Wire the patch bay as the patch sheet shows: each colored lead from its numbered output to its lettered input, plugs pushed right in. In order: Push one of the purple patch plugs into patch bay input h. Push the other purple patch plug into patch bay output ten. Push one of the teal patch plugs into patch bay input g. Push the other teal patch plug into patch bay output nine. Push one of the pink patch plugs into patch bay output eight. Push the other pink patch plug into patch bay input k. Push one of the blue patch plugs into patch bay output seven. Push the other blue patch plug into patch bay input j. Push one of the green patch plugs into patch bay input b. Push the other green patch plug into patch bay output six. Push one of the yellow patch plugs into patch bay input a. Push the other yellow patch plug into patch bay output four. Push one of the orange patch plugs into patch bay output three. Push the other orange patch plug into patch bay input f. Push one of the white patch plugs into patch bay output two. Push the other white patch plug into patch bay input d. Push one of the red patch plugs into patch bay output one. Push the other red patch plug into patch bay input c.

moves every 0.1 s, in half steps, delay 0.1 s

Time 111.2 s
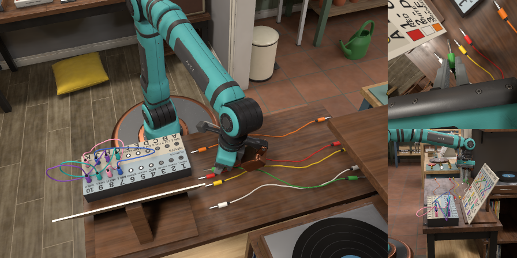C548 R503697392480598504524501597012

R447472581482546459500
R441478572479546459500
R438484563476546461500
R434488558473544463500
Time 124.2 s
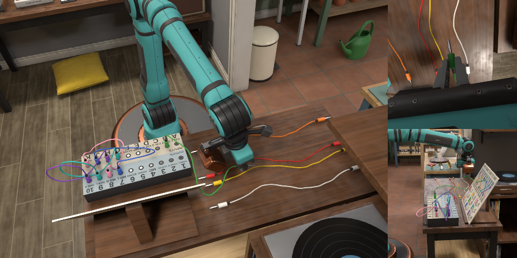C548 R518696393512599505541500409012

R395472517479450534500
R391478518476448532500
R388484519474448530500
R385488518471448528500
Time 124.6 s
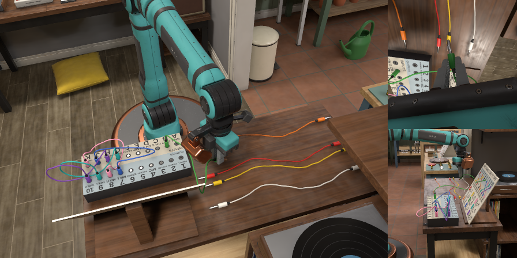C548 R499691395493599493568499426012

R384494517469448526500
R382496519469448522500
R381498520467448519500
R381498521465446516500
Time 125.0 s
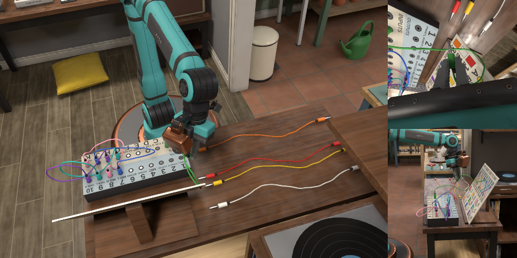C548 R481690398484595474585500448012

R383500521464446514500
R387500519465450510500
R395500517466452506500
R405500515468458505500
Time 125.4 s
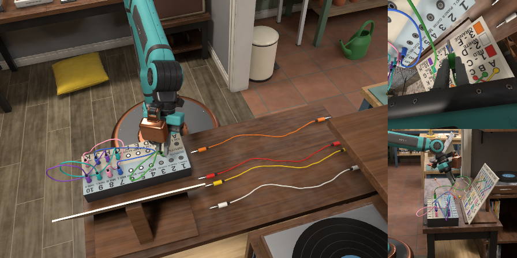C548 R458690401491585448598499482012

R417502514470462502500
R425504514474466500500
R432510513474468500500
R442518510476472499500
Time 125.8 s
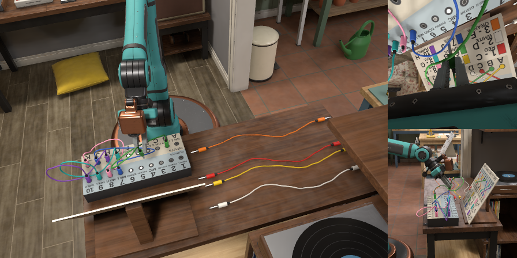C548 R443691403505575434600499507012

R449524510476474498500
R457532506476478497500
R469542505476482496500
R483548503480488498500
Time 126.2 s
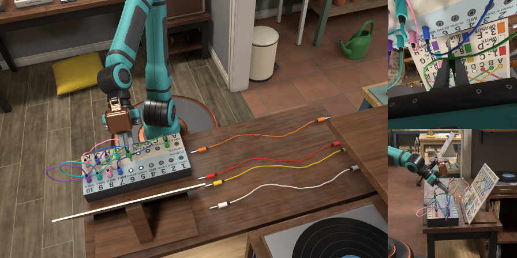C548 R435696405518564425597499522012

R493534502488492499500
hold
hold
hold
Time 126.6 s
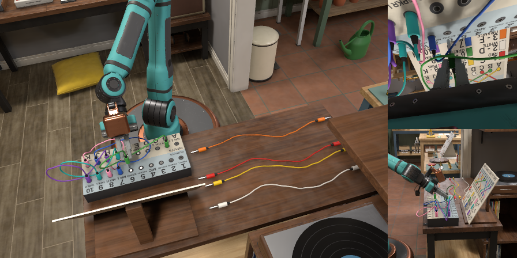C548 R433702405522558422596500527012

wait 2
R500500500
R502500501
R502500501
hold
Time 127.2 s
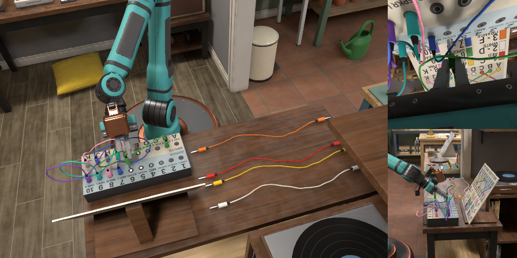C548 R433702405522558422596500527012

hold
R500510500
R500520500
R499526502
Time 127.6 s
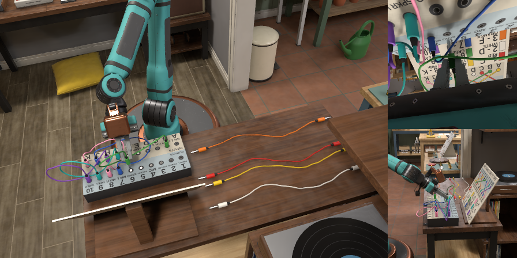C548 R433703404522558422596500527012

R499524502
R499524502
R499522502
R499522502
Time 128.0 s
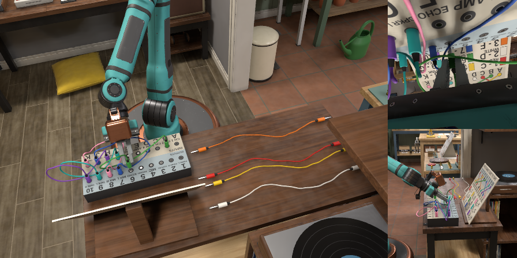C548 R433708405522558422596500527012

R499524502
R500526500
R499526502
R500530500
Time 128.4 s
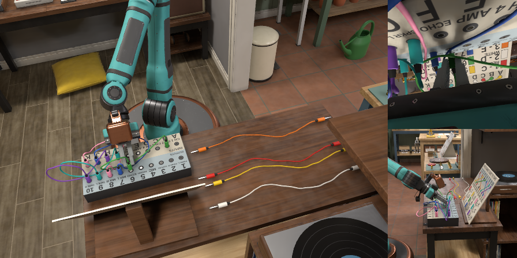C548 R433710405522557421596500527012

R500530500
R500522500
hold
hold
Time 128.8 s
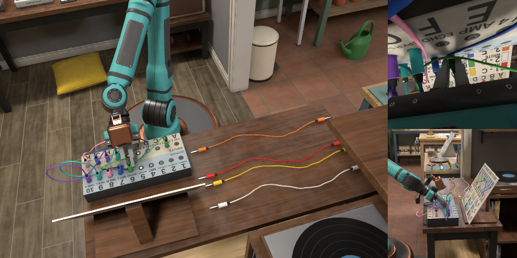C548 R433713405522556420596500527012

R500508500
R500500500
R500498500
hold
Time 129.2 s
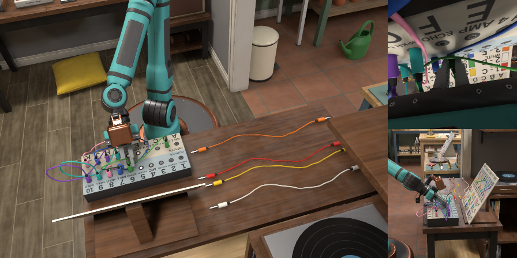C548 R433713405522558422596500527012

hold
hold
R499496502500500500513
hold
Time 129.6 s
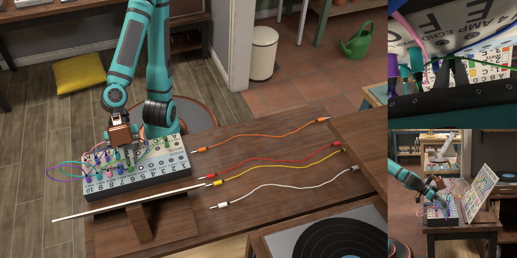C548 R433713405522558422596500527025

hold
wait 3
R493482525502498501500
R486462550504496501500
R478442577506492502500
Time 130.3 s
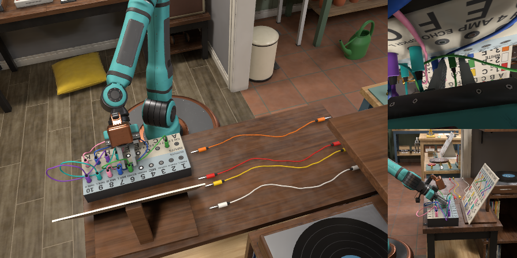C548 R433712405522559422596500527025

R479430588508490502500
R493422586517482505500
R513418576526474511500
R545428541533466516500
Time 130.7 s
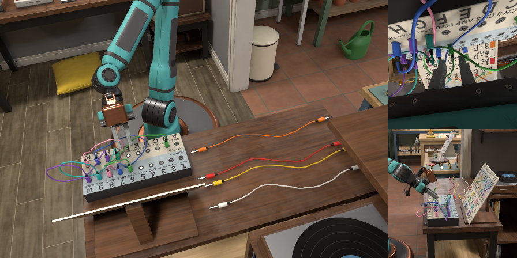C548 R430700420526563427594500534025

R571444505537460519500
R588456477539456520500
R593460467539456524500
R595466466536454525500
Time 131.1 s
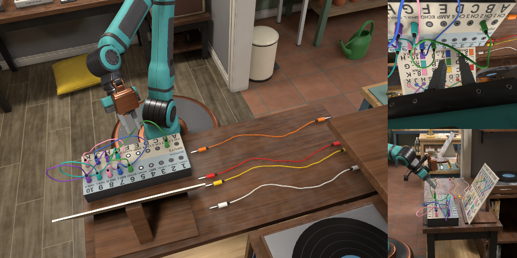C548 R441689423532579448584501554025

R596474467534454528500
R597486466531454531500
R596496468530454535500
R595506469526454536500
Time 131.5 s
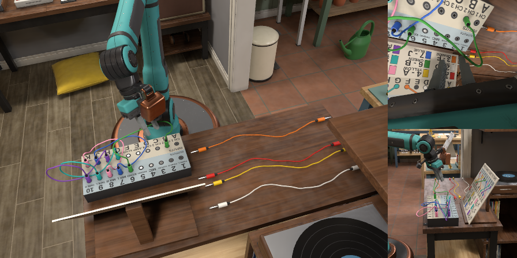C548 R459684417525594478564501577025

R592512469525454536500
R593514470523454538500
R591516470520454539500
R592516470515456542500
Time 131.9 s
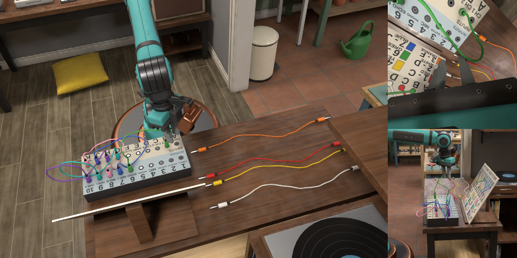C548 R473686412508600496543501590025

R592516471512456542500
R590516472509456543500
R588520471506456544500
R585532472503456544500
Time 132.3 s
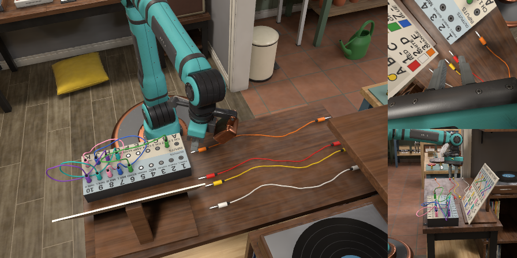C548 R490689406481598503516500599025

R580546473500456544500
R570564479499460540500
R555576483496464534500
R542574487495472528500
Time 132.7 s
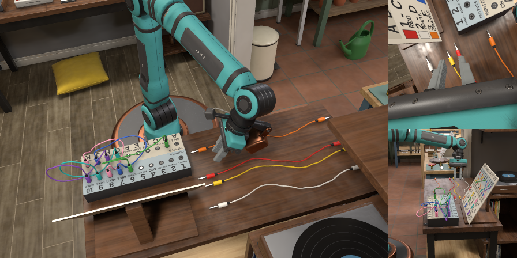C548 R505697401455589495489500599025

R530564491494476521500
R517540496
R508518500
R500502500500498500500
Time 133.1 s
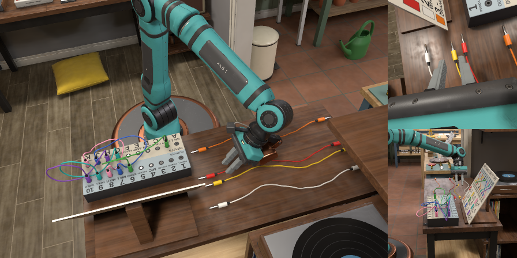C548 R511710399443581484473500596025

hold
hold
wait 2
R497496503
hold
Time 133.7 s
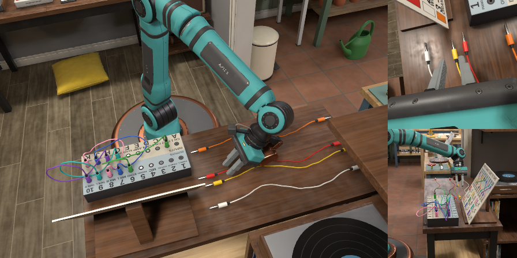C548 R511710398444581484473499596025

hold
hold
R482524499498498499500
R468550497
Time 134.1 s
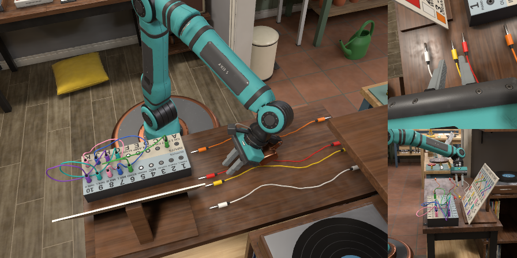C548 R511711398444581484472500596025

R459570497500496500500
R466570496500496500500
R477560499
R489546501
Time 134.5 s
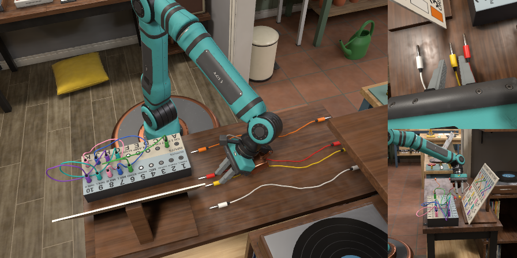C548 R505724397444581483470500595025

R495526503
hold
hold
hold
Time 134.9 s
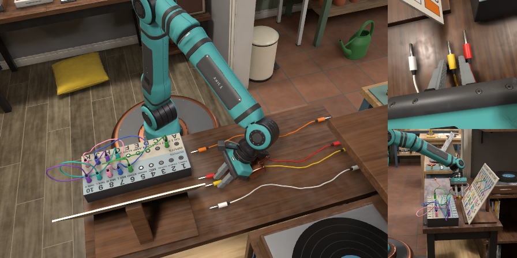C548 R504727398444581482470500595025

R499498502500500500475
hold
hold
hold
hold
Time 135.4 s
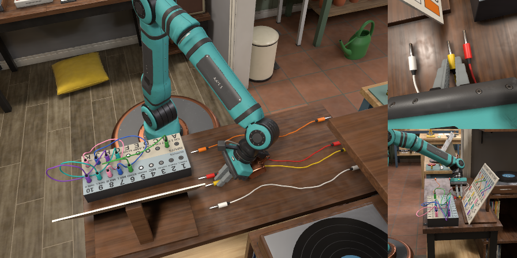C548 R504727398444581483470500595013

hold
R497466501501506498500
R497434501502512494500
R491402508502524486500
R486394515505536476500
R478402522504544468500
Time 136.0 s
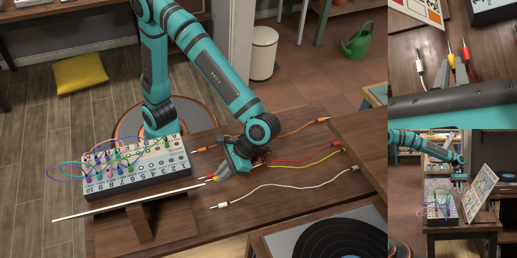C548 R504716398447584489479500598012

R473418524502548464500
R471434529500550460500
R469446531497552460500
R470454532494552458500
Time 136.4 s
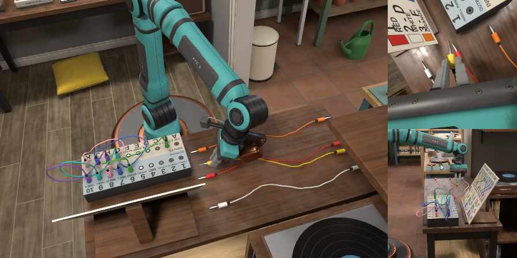C548 R500703402463593502505500600013

R468460533490550459500
R467466534487550460500
R466470533484550461500
R466474533480552465500
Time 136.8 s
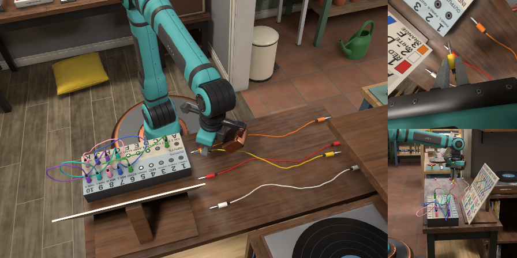C548 R494695408492600504540500591012

R466476535477552467500
R466480537474552469500
R465484537473550470500
R465488535471550472500
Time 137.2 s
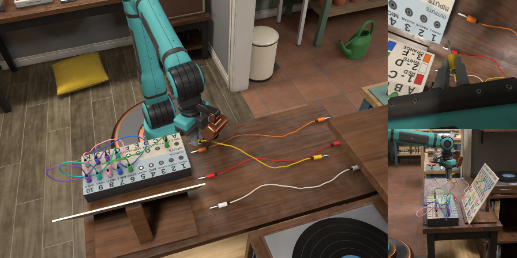C548 R488692414512599489568500574012

R463490537469552475500
R463494537466552479500
R463496537466552483500
R464498537464552486500
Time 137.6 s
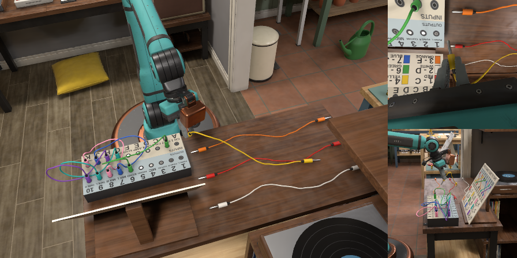C548 R481690420520592465588500548012

R463502538463554489500
R466506538461554491500
R466510538460552494500
R471520533460548496500
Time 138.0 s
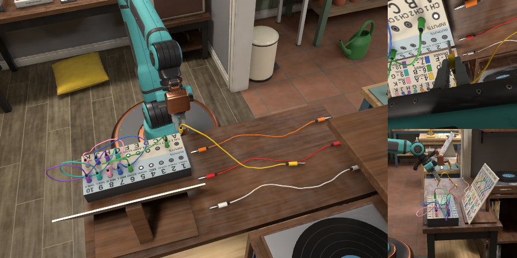C548 R475691427510579440599500516012

R472528529462544499500
R481540519466536500500
R490550512470526501500
R496544504480516502500
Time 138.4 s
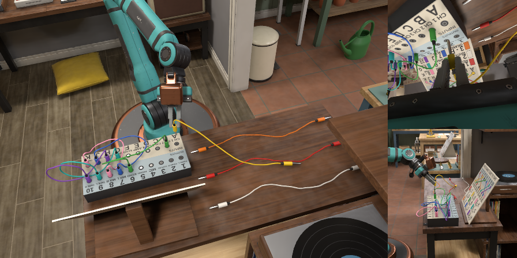C548 R470696431494565425600500493012

R500526502
hold
hold
hold
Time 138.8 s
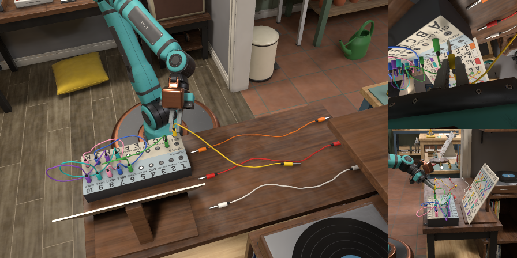C548 R470702432488558420599500486012

hold
hold
R502500500
R504502499
hold
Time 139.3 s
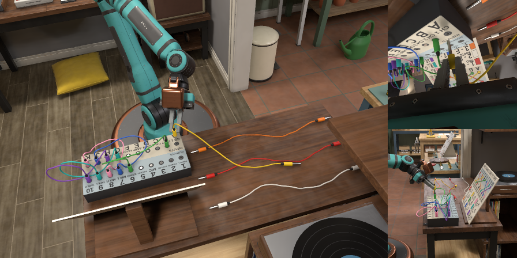C548 R470702432488559420599500486012

R502500500
hold
hold
R500510500
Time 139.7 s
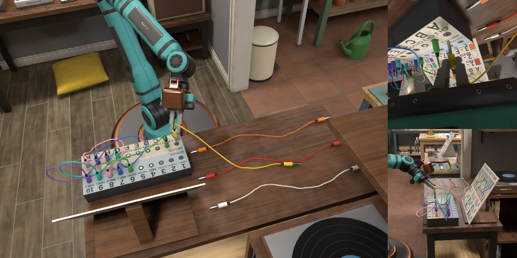C548 R470702432488559420599500486012

R500520500
R500526500
R500524500
R500522502
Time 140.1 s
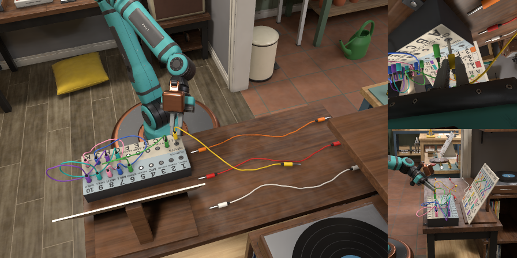C548 R470706431489558420599500486012

R500522502
R500522502
R500522500
R500524500
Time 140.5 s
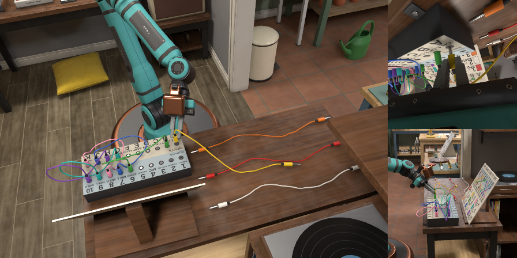C548 R470710431489558419599500486012

R500524500
R500530500
R500532500
R500522500
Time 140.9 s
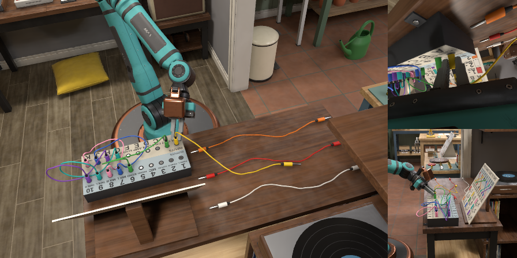C548 R470713432489558419599500486013

R500518500
hold
hold
R500508500
R500498500
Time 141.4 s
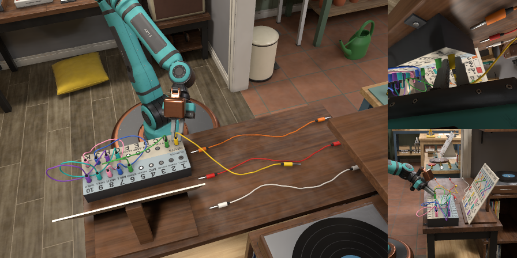C548 R470713432489557418599500486013

R500496500
hold
hold
R500496500500500500513
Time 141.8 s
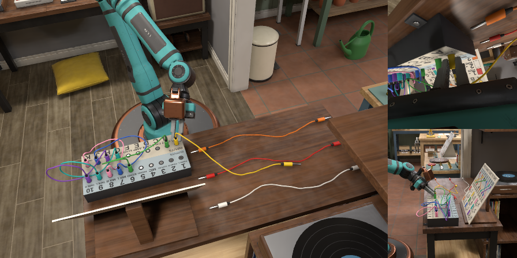C548 R470713431489559420599500486013

hold
hold
R500498502
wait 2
R504482526502504500500
